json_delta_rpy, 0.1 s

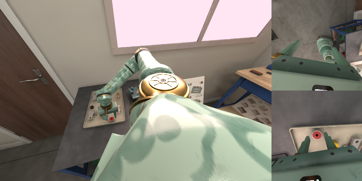R 321 -360 39, 0 1 -100, 81 59 0, 48. L 467 334 424, 1 0 -100, 0 -100 0, 110. Base. Head -74 42. Camera 67 -80 597, 20 -71 -67, -96 -27 0

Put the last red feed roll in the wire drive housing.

{"right": {"position": {"x": 0.1, "y": 0.1, "z": -5.6}}}
